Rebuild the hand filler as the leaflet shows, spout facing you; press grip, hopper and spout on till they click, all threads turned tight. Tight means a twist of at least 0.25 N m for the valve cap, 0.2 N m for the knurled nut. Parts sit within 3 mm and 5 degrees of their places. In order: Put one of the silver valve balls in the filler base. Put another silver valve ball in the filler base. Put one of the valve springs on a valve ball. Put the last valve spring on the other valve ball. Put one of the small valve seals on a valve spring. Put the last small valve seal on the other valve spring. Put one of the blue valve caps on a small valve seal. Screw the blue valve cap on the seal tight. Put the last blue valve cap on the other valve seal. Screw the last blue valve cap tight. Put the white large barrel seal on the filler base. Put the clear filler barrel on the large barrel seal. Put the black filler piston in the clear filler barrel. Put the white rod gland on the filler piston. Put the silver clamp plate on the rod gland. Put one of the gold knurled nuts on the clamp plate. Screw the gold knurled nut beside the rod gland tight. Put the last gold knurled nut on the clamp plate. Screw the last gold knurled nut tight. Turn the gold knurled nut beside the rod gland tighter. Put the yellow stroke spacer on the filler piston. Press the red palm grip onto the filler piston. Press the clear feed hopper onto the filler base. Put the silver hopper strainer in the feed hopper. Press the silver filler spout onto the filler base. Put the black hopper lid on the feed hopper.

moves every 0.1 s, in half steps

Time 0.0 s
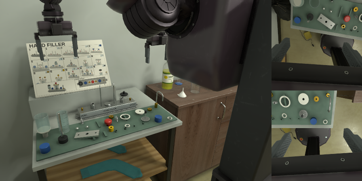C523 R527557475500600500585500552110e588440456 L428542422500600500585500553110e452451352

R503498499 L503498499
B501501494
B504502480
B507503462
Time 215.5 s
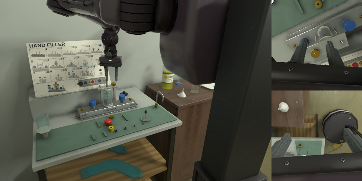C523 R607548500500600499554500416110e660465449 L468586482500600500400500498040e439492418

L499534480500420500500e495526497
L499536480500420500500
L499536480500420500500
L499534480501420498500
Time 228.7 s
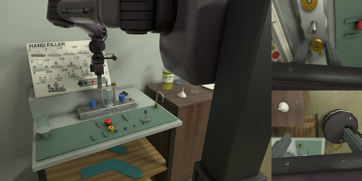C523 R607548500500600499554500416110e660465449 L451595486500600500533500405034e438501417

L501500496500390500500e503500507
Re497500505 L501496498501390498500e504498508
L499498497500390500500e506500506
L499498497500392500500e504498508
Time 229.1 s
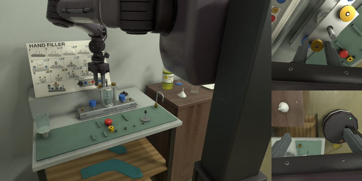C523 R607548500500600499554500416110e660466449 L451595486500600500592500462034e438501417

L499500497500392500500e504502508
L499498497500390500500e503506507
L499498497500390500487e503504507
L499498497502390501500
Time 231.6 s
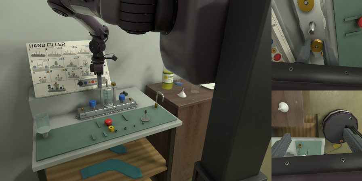C523 R607548500500600499554500416110e660466450 L451595485500600500506500400025e440492419

L498500496500608500500e502508504
L498500496500608500500
L499500497500608500500e502504504
L498500499500610500500
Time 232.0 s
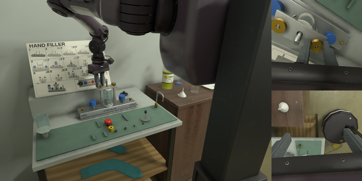C523 R607548500500600499554500416110e660466450 L451595485500600500430500428025e440492419

L498500499500610500500e502504504
L498500499500610500500e501510503
L498500499500610500500
L498500499500610500500e504500505
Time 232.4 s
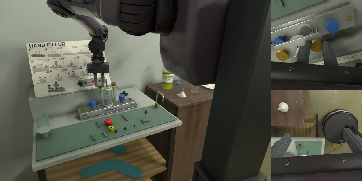C523 R607548500500600499554500416110e660466450 L451595485500600500400500504025e440492419

L500500500500610500500
L500500500500608500500e501508503
L500500500500608500500
L501500498500610500500e502504504
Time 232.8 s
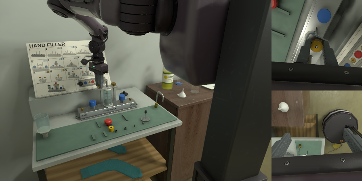C523 R607548500500600499554500416110e660466450 L451595485500600500436500577025e440492419

L501500498500610500510
L501500498500610500500
L501500498500602500500
L501500498500562500500
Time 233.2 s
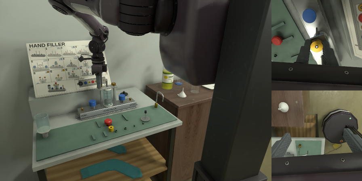C523 R607548500500600499554500416110e660466450 L451595485500600500513500599032e441489420

L501498498500522500500
hold
hold
hold
hold
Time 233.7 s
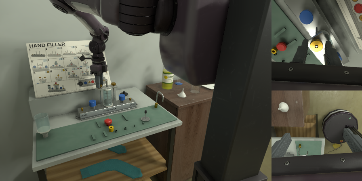C523 R607548500500600499554500416110e660466449 L451595486500600500522500597035e442489420

L499498497500452500500
L499498497501406498500
L499500497501392498500
L498500496500390500500
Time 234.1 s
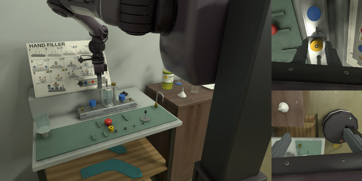C523 R607548500500600499554500416110e660466449 L451595486500600500467500594035e440493419

L501500496500390500500
L502498497500392500500
L501498498500392500500e501516503
L499500497500390500500
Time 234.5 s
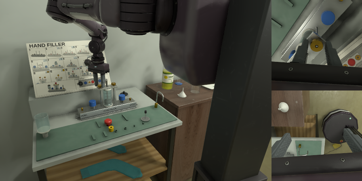C523 R607548500500600499554500416110e660466449 L451595485500600500408500539035e439497418

L501500496500390500500
L501498496500390500500
L501498498500392500500
Re493498507 L501498498502392501500e506502506
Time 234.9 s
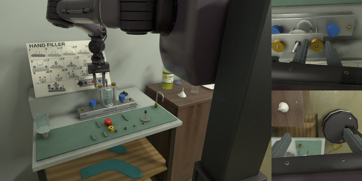C523 R607548500500600499554500416110e660466449 L451595485500600500410500457035e438502417

L499500497502390501500
Re493498507 L501498498500390500500e504498508
L501500496498390499500
L501498498500392500500e506500506
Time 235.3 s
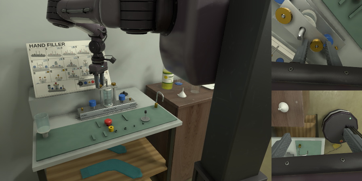C523 R607548500500600499554500416110e660466450 L451595485500600500471500404035e438501417

L499500497500390500500e504498508
L500496500502390501500e504496508
L501498498500392500500e506502506
L501498498500392500500e506506506
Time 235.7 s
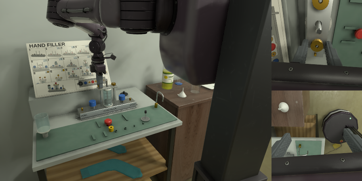C523 R607548500500600499554500416110e660466450 L451595486500600500552500414035e438501417

L499500497500390500500e504502508
L499500497500390500500e504500508
Re495498504 L499498497500390500500e504498505
L499496497500390500500
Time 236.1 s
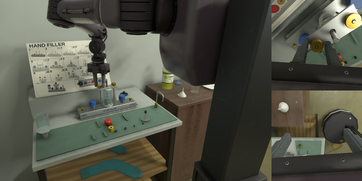C523 R607548500500600499554500416110e660466450 L451596486500600500598500482035e438501417

L499498497501390498500e502500504
L501502496501390498486
L501498498502392501500e502508504
L501500496500398500500
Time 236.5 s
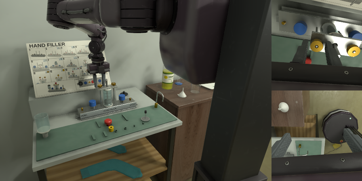C523 R607548500500600499554500416110e660466450 L451596485500600500580500561030e438502417

L501496498500436500500
hold
hold
L499498497500500500494
hold
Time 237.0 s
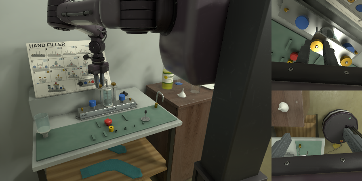C523 R607548500500600499554500416110e660466450 L451596485500600500559500580025e438503416

hold
L501498498500546500500
L501498498500594500500
L501498498500610500500e507480512
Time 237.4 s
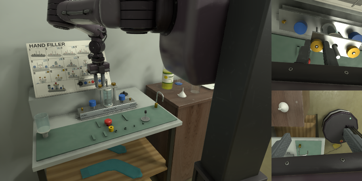C523 R607548500500600499554500416110e660466450 L451596485500600500589500546025e438502417

L501498498500608500500
L501498498500608500500
L501498498500610500500
L501498498500610500500e508476510
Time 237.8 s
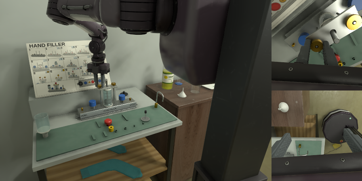C523 R607548500500600499554500416110e660466450 L451596485500600500594500465025e438498418

L501498498500610500500
L499498497500610500500
L499498497500610500500
L499498497500608500500
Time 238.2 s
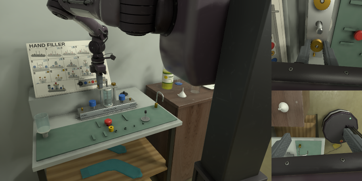C523 R607548500500600499554500416110e660466450 L451596485500600500537500407025e440494419

L499498497500608500500
L499498497500610500500e502500504
L499498497500610500500
L499498497500608500500e502502504
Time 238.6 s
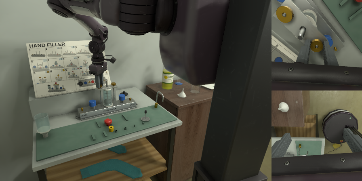C523 R607548500500600499554500416110e660466450 L451596485500600500456500410025e440492419

L499498497502610501500
L499498497502610501500e502506504
L499498497500610500500e502506504
L499498497500610500500e504500505
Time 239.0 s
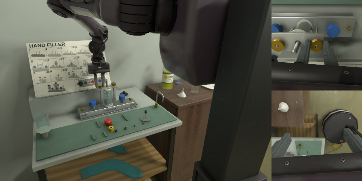C523 R607548500500600499554500416110e660466450 L451596485500600500404500473025e440492419

L499498497500610500500e502504504
L499498497500608500500
L499498497500608500500e502502504
L499498497500610500500
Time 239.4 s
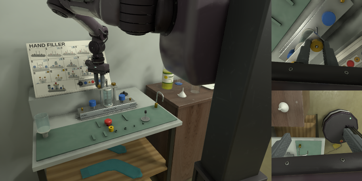C523 R607548500500600499554500416110e660466450 L451596485500600500415500553025e440492419

L499498497500610500500e502504504
L499498497500610500500
L499498497500610500510
L499498497500610500509
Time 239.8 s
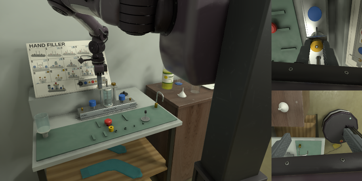C523 R607548500500600499554500416110e660466450 L451596485500600500484500599025e441491420

L499498497500602500500
L499498497500562500500
L501498498500520500500
hold
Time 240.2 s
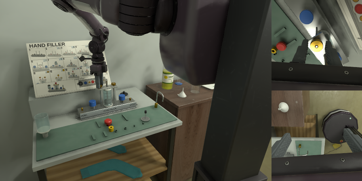C523 R607548500500600499554500416110e660466450 L451596486500600500522500598034e442488421

hold
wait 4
L499498497502454501500
L499498497502408501500
L501500496500392500500
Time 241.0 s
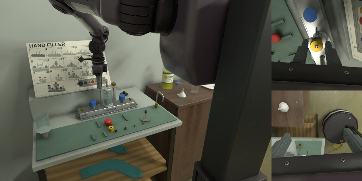C523 R607548500500600499554500416110e660466450 L451596486500600501487499599034e441490420

L501500496500390500500
L499498497500390500500
L499498497501392498500
L501498498501392498500e498518499
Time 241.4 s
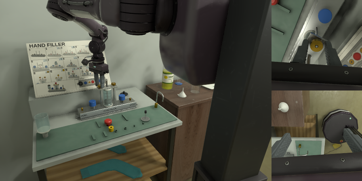C523 R607548500500600499554500416110e660466450 L451596485500600500418500557034e439495418

Re493492503 L499500497500390500500
L502498497500390500500
L501498498500390500500
L499500497500390500500
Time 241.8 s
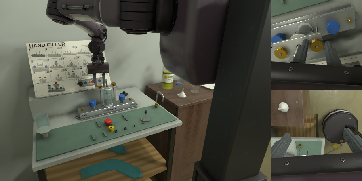C523 R607548500500600499554500416110e660465449 L451596485500600500403500477034e438499417

L501498498500392500500
L501500496500392500500e501506506
L499498497500390500500
L501498498500390500500e504500508
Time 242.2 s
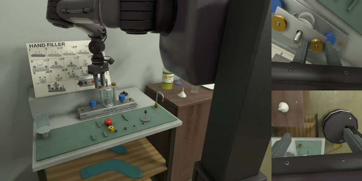C523 R607548500500600499554500416110e660465449 L451596485500600500452500412034e438501417

L501500498500392500500
L501498498500392500500e504500508
L499498497500390500500e504496508
L501498498500390500500e506498506
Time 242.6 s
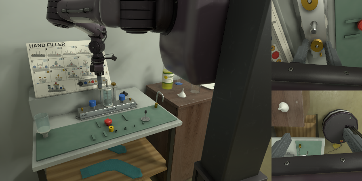C523 R607548500500600499554500416110e660465449 L451596486500600500533500406034e438501417

L501500496500390500500e503502507
L499496497500392500500
L499498497500392500500e504500508
L499500497500390500500e505496511
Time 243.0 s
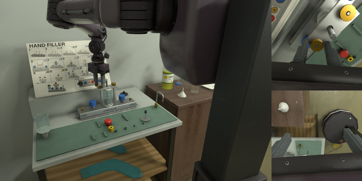C523 R607548500500600499554500416110e660465449 L451596485500600500592500461034e438501417

Re492496504 L501498498500390500500e504498508
L499500497500390500500
L499498497500390500487e504504505
L499498497501392498500e503498502
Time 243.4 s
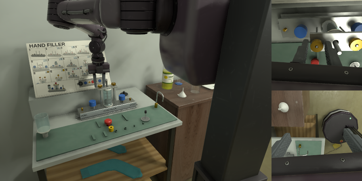C523 R607548500500600499554500416110e660465449 L451596485500600500590500543034e438502417

L501498498503400499500
L499500497500436500500
hold
hold
